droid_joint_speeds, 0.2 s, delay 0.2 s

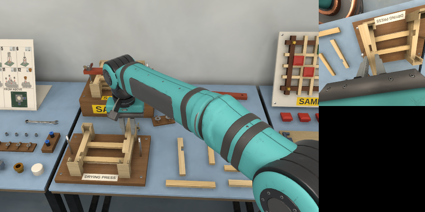R joints -32 -7 109 0 78 39, 504 275 143, 0 -1 -100, 11 99 -1, 19. Camera -200 213 802, 78 -5 -63, -8 -100 -2

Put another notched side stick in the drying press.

[0.00, 0.00, 0.01, 0.00, -0.01, 0.00, 0.90]
